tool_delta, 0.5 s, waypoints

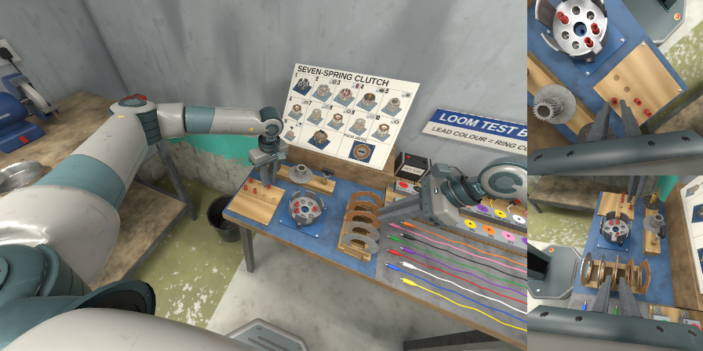R 347 516 317, -45 87 21, 43 0 90, 18. L 16 592 514, 0 100 0, -86 0 -52, 24. Base. Camera 633, 0 74 68, 100 0 0

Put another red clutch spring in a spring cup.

R500500500 L502499509500500500484 B500500500
